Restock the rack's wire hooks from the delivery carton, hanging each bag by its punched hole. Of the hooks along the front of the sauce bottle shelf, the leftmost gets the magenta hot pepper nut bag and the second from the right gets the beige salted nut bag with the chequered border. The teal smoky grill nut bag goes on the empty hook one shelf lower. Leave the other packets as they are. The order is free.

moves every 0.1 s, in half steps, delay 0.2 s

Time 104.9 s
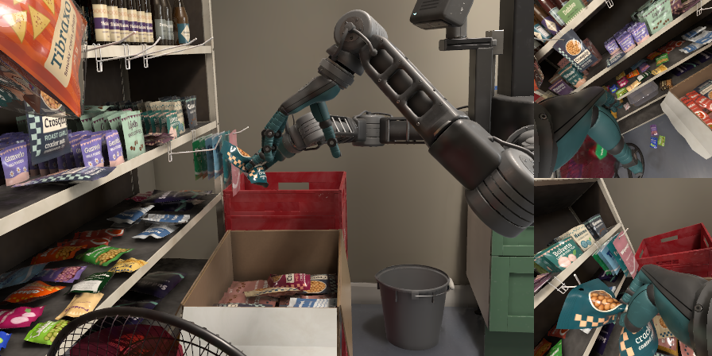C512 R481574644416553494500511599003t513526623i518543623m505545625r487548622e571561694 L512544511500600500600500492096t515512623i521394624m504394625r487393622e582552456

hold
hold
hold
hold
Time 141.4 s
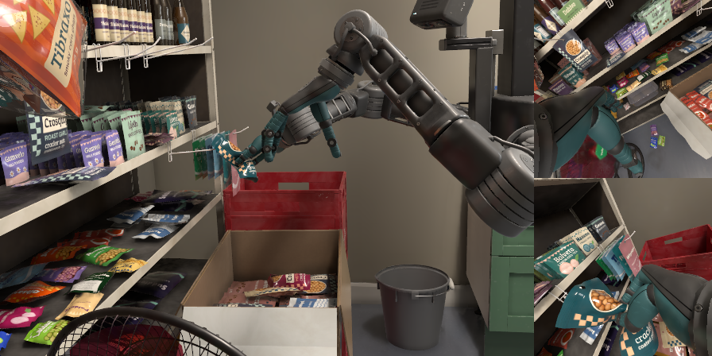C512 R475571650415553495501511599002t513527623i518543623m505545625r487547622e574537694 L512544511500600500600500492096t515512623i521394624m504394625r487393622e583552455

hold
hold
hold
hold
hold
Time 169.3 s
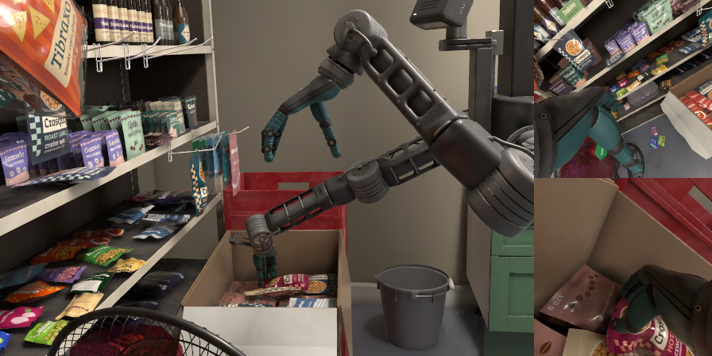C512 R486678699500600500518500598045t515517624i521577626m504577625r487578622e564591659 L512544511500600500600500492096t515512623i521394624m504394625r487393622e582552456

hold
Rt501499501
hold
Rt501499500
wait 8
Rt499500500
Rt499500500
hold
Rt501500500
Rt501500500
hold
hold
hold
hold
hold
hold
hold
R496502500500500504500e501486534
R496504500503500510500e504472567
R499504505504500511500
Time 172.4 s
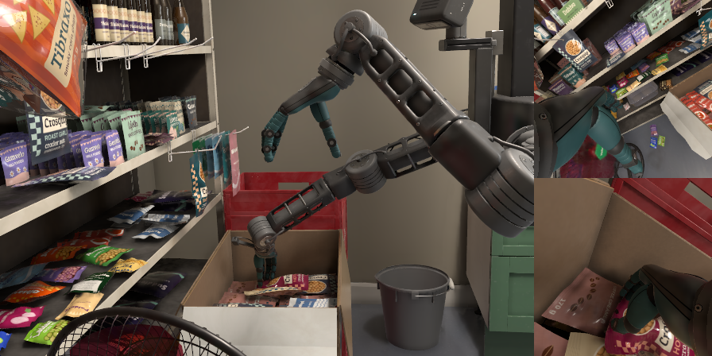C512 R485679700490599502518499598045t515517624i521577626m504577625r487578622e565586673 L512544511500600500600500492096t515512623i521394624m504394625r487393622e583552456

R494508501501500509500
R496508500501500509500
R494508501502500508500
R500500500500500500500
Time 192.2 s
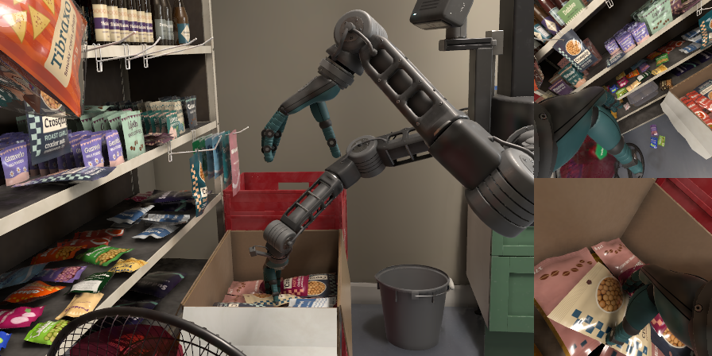C512 R494681673503599484481516597086t515496625i520597626m504598625r487598622e568578684 L512544511500600500600500492096t515512623i521394624m504394625r487393622e583552456

hold
hold
Rt501500499i501500499
hold
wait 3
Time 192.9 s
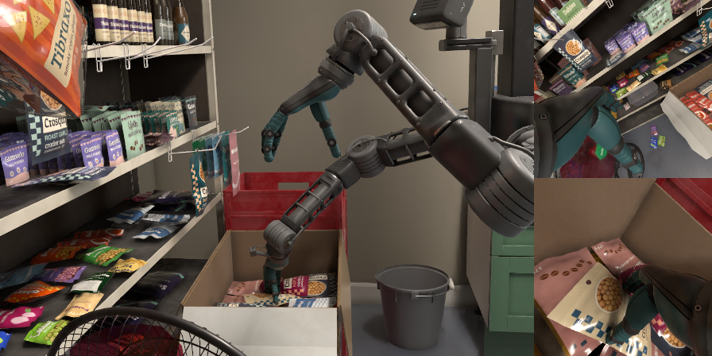C512 R494681673503599484481516597086t515497624i521597625m504598625r487598622e568578684 L512544511500600500600500492096t515512623i521394624m504394625r487393622e583552456

Ri500500501
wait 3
Rt499500500
hold
hold
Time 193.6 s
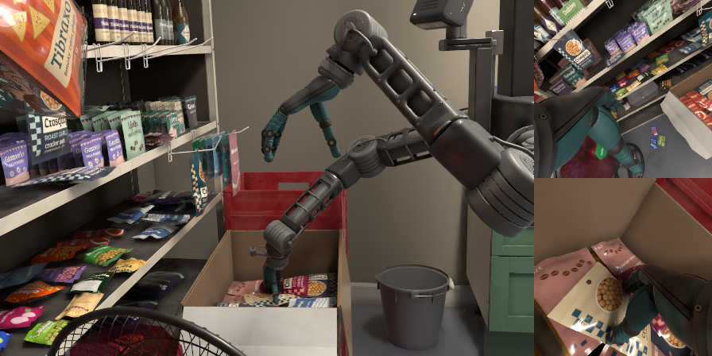C512 R494681673503599484481516597086t515496624i521597626m504598625r487598622e568578684 L512544511500600500600500492096t515512623i521394624m504394625r487393622e583552456

hold
Rt500500501
hold
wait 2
Ri500500499
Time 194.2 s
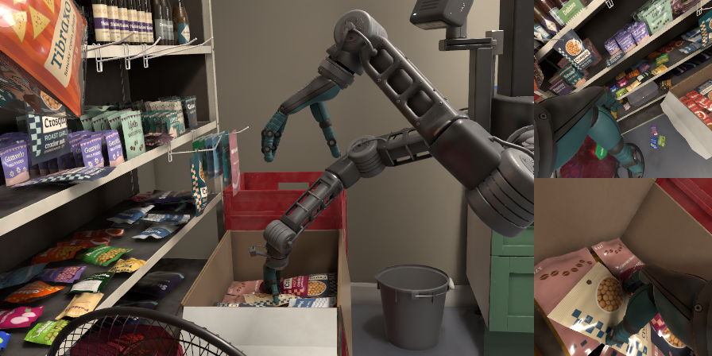C512 R494681673503599484481516597087t515496625i521597626m504598625r487598622e568578684 L512544511500600500600500492096t515512623i521394624m504394625r487393622e583552456

R502498499
R502492499503498501500t501500499
R501486497505498501500t500508499i500493500m500495500r500496500
R500484496507500500500
R500486493509500499500t500505500i500493501m500495500r500496500
R501490490510500501500t500503500m500495500r500496500
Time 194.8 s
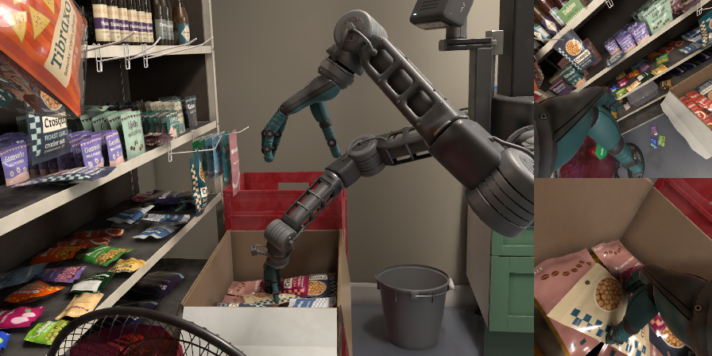C512 R494679672502599487480513597079t515500624i521594625m504595625r487596622e568577684 L512544511500600500600500492096t515512623i521394624m504394625r487393622e583552456

R503496489511500503500t500504500i500496500m500499500r500491500
R503504489t500501500i500499500m499497500r500497500
R502508492503500501500r500499500
R501506497t500499500m500498500
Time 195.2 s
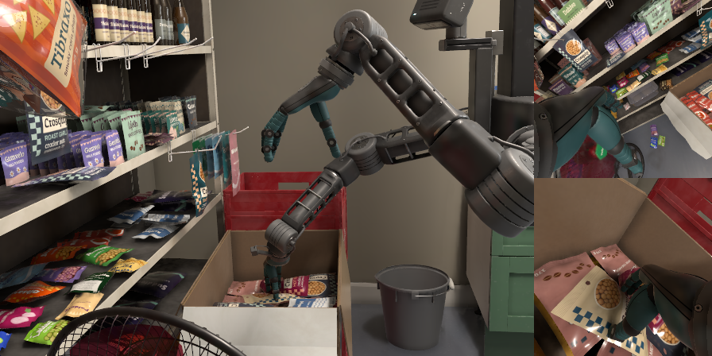C512 R494677671501600494480506598069t515506624i521588625m505591625r487588622e566576682 L512544511500600500600500492096t515512623i521394624m504394625r487393622e582552456

hold
hold
hold
hold
hold
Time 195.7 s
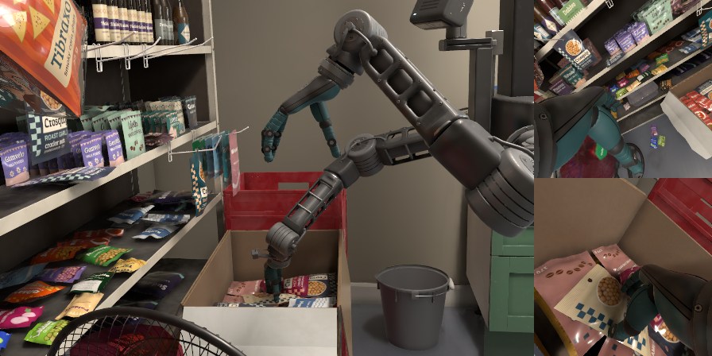C512 R494678670501600495480506598069t515505624i521588626m504589625r487589622e566577682 L512544511500600500600500492096t515512623i521394624m504394625r487393622e582552456

hold
R500502500
R500506500
R500510500502500499500
R500510500
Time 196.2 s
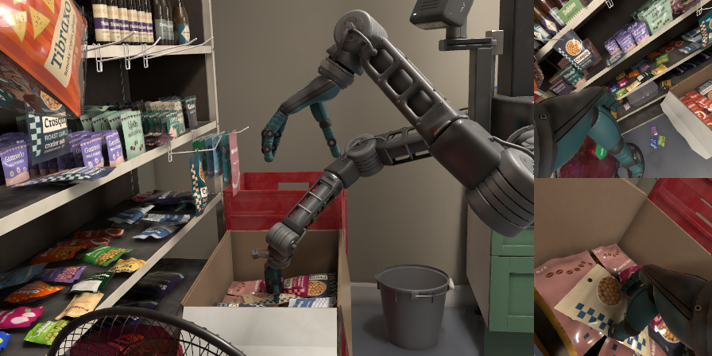C512 R494679670501600494480506598069t515505624i521588626m504589625r487589622e566577681 L512544511500600500600500492096t515512623i521394624m504394625r487393622e583552456

R500510500
R500510500
R500510500
R500510500
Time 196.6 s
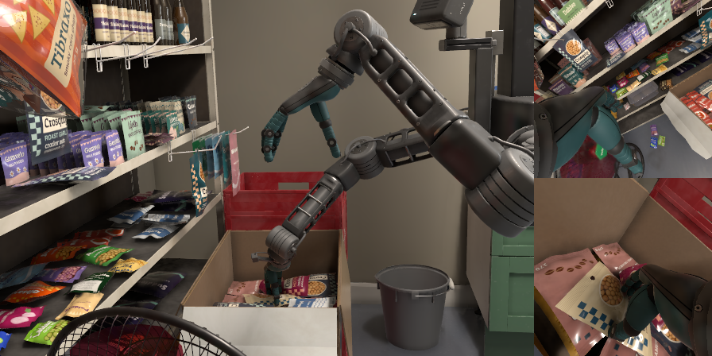C512 R494681670501600495480505598069t515505624i521588626m504589625r487589622e566579680 L512544511500600500600500492096t515512623i521394624m504394625r487393622e583552456

R500510500
R500512500i500501500
R500500500
Ri500502500
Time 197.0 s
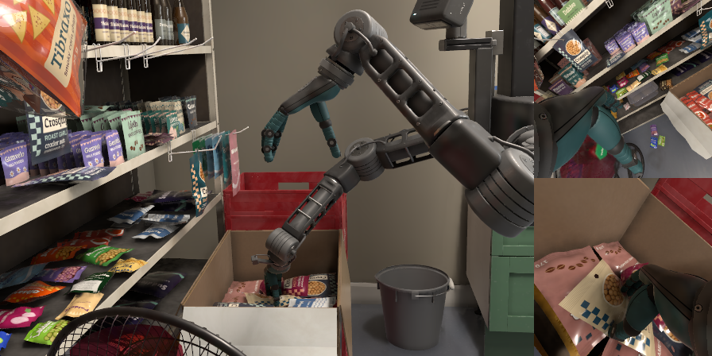C512 R494683670501600495480505598069t515505624i521588626m504589625r487589622e566580679 L512544511500600500600500492096t515512623i521394624m504394625r487393622e583552456

Rm499500501
hold
hold
Rt500500501
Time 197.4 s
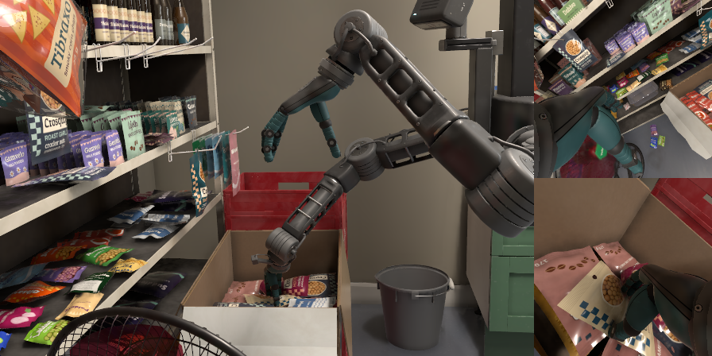C512 R494682670501600495480505598069t515505624i521589626m503589626r487589622e566580679 L512544511500600500600500492096t515512623i521394624m504394625r487393622e583552456

hold
R500500500i500500499
Rr500497500
Rt500505500i500497500m501498499r500495500
Rt501512499i500493501m501496499
Rt501515499i500492501m501495499
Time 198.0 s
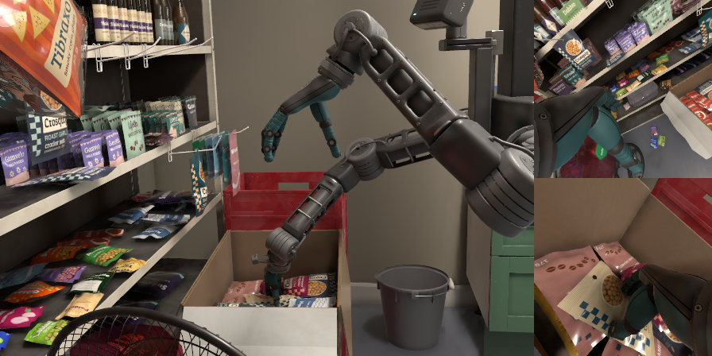C512 R494682670501600495480505598068t515505625i521589625m504589626r487587622e566580679 L512544511500600500600500492096t515512623i521394624m504394625r487393622e583552456

Rt501510499m500495500r500497500
Ri500494499m500494500r500494500
Rm500495500r500492500
Rt499501500i500496500m500496500r500493500
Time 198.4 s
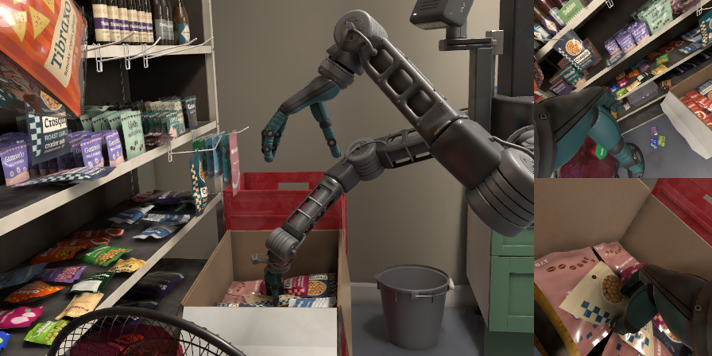C512 R494682670501600495480505598052t516516624i521582626m504583625r487582622e566580679 L512544511500600500600500492096t515512623i521394624m504394625r487393622e583552456

Rm500496500r500495500
hold
Rt500501500r500497500
hold
Rt500501500
